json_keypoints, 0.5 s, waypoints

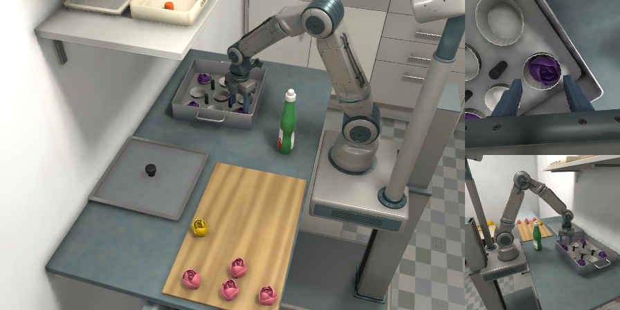R 490 -107 1048, 1 0 -100, -86 51 -1, 56. Base. Camera 157 1192 2118, 19 -68 -70, -96 -26 0
{"arm": {"points": [489.3, -106.8, 1167.8, 523.1, -126.2, 1048.0, 457.2, -87.5, 1047.5]}, "base": [0.0, 0.0, 0.000]}

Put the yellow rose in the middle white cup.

{"arm": {"points": [484.4, -10.1, 1205.9, 519.6, -30.3, 1086.2, 451.1, 9.9, 1085.6]}}
